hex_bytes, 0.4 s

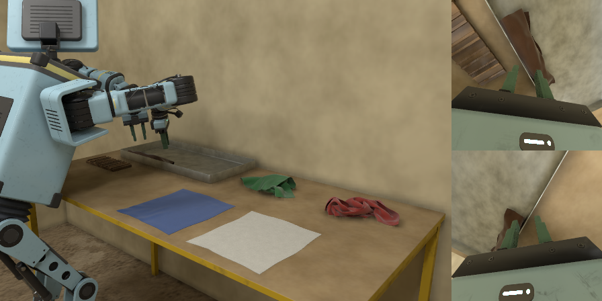R -251 444 1765, 14 98 15, 0 15 -99, 33. L -386 443 1884, 13 98 15, 98 -15 15, 34. Base. Camera 1366, 0 26 97, 100 -1 0

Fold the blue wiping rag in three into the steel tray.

832A517CF87E8A34B6ACF61E7907D67948B9B55AA6800800800
